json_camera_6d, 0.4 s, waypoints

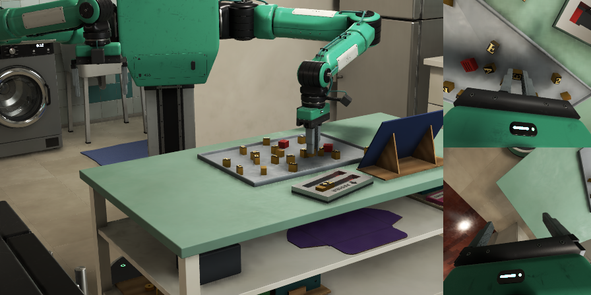R -310 -147 1726, 2 96 29, 99 -5 11, 110. L 254 1 1865, 2 96 29, -57 25 -78, 20. Base. Camera 1450, -2 -96 -29
{"right": {"position": [-0.310, -0.147, 1.726], "rotation": [-0.121, -0.286, 0.951, 0.992, -0.055, 0.110], "gripper": 0.110}, "left": {"position": [0.254, 0.001, 1.865], "rotation": [0.823, 0.146, -0.549, -0.568, 0.248, -0.785], "gripper": 0.020}, "base": [0.000, 0.000, 0.000]}

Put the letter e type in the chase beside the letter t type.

{"right": {"position": [-0.311, -0.147, 1.726], "rotation": [-0.121, -0.286, 0.951, 0.992, -0.055, 0.110], "gripper": 0.110}, "left": {"position": [0.261, -0.004, 1.774], "rotation": [0.996, 0.003, -0.093, -0.091, 0.239, -0.967], "gripper": 0.000}, "base": [0.000, 0.000, 0.000]}
